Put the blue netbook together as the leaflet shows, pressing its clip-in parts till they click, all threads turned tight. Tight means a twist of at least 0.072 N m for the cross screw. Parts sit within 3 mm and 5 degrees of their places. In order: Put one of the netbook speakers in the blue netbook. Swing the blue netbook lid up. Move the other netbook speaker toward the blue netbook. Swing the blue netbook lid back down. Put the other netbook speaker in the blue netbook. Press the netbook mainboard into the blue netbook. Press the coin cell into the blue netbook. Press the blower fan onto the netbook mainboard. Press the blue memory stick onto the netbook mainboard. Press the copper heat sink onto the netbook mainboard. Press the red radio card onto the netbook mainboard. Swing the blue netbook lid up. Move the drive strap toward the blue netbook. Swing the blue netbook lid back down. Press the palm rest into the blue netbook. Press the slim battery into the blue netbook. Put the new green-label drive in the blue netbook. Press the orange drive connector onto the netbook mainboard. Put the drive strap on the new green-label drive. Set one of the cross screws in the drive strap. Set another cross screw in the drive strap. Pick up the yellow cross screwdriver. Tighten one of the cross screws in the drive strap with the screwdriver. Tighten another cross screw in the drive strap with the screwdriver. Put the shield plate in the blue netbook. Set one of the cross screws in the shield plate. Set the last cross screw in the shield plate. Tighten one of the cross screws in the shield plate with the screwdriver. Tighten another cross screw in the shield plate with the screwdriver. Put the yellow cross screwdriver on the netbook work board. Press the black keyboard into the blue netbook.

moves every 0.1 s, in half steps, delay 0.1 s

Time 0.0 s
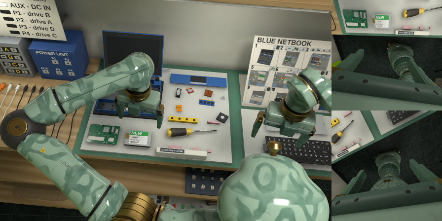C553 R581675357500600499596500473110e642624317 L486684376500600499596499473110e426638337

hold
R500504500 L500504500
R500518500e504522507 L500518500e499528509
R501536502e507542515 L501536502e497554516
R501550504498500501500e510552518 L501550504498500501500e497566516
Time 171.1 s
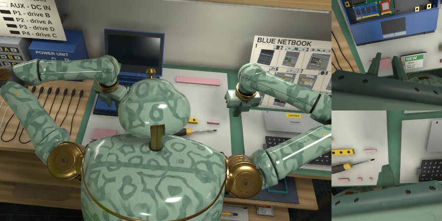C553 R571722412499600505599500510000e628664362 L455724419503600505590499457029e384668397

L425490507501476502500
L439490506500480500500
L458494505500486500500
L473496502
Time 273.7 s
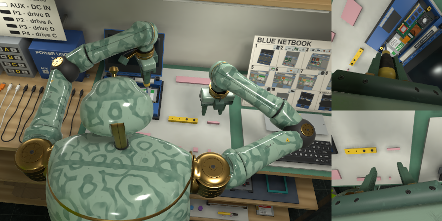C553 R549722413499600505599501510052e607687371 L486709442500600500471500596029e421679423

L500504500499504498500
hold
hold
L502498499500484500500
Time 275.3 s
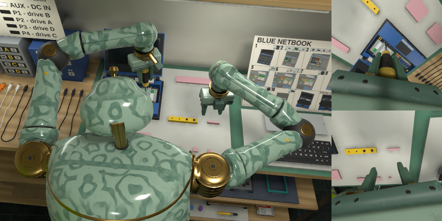C553 R549722413499600505599501510052e607687371 L486709441500600500412500452029e417659417

L505498496500396500500e512458477
L505498496500396500500
L502496499499396498500e510472484
L503498501499394498500e506490494
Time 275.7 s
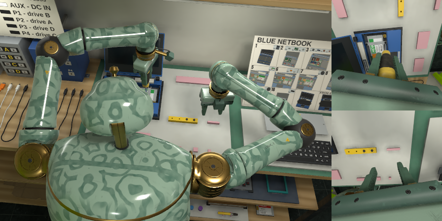C553 R549722413499600505599501510052e607686371 L487709440500600500471500404029e420650413

L505498503500396500500e506500498
L506498500500396500500e507504502
L504498501500396500500e503504501
L499500503499394498500e499506504
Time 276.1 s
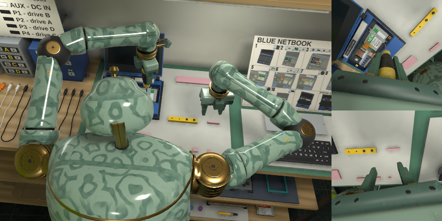C553 R549722413499600505599501510052e607686371 L489708441500600500554500416029e422649412

L499500504499394498500e505502503
L501498504500394500500e504502501
L501498504500396500500e505504503
L499498504500396500500e501504502
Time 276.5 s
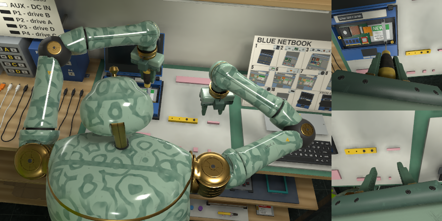C553 R549722413499600505599501510052e607687371 L489709442500600500598500478029e422650413

L495498506499396498500e498500501
L495498504499406498500e494502502
L498500501500422500500e500500500
L498504501500452500500
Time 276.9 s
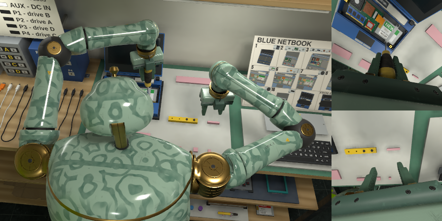C553 R549722413499600505599501510052e607687371 L488709443500600499590500545029e422650413

L500508500500488500500
L501506496502530499500
L502504493502566499500
L502504493500592500500
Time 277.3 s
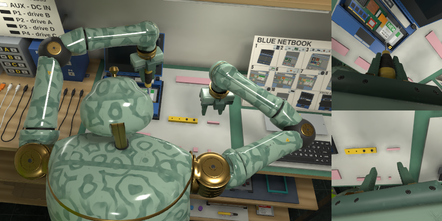C553 R549722413499600505599501510052e607687371 L488709443500600501593499538029e422651413

L501504496498604501500
L501504496498608501500
L501504496498610501500
L498504492500610500500
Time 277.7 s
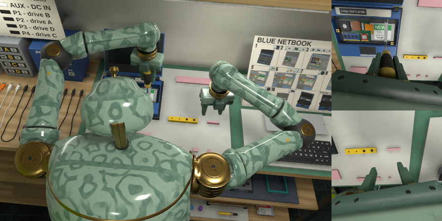C553 R549722413499600505599501510052e607687371 L489709442500600500594500465029e420658417

L498504492500610500500
L496504495498610501500
L498504494499612503500
L496504493501610502500
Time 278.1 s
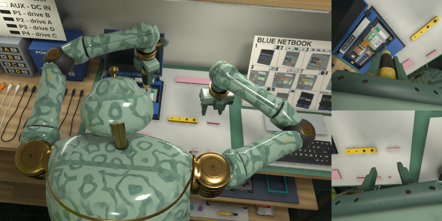C553 R549722413499600505599501510052e607687371 L488709441501600500540500409029e419666420

L494504495500610500500
L495506497498610501500
L497506499499610503500
L495506497501610502500
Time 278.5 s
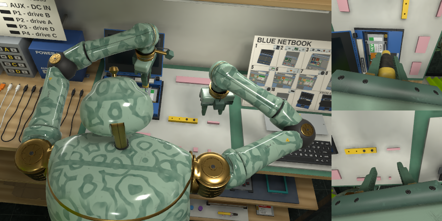C553 R549722413499600505599501510052e607687371 L487709440500600500463500407029e419674422

L494506500500610500500e499524504
L492506502499610498500e492510502
L495506506498610501500e494504500
L497506503501612502500e498504501
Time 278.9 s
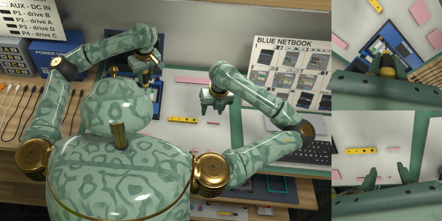C553 R549722413499600505599501510052e607687371 L486709441501600500408501461029e419678423

L499506503501612502500e500504500
L497506505500610500500e498506501
L497506505500610500500e501506502
L500506506500612500500e503506501
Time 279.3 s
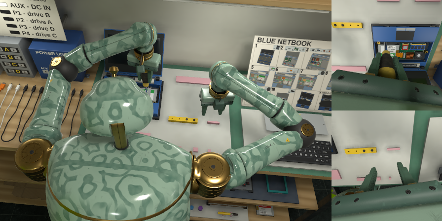C553 R549722413499600505599501510052e607687371 L486709442501600500412501548029e419679423

L503506503501608502500e502504499
L505506503501600502500e504506499
L503506503500584500500e504504501
L503506501500552500500
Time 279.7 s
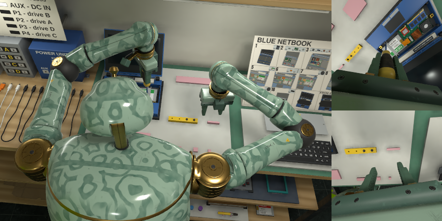C553 R549722413499600505599501510052e607686371 L486709443500600500464500593029e420678423

hold
hold
hold
L498500501499486498500
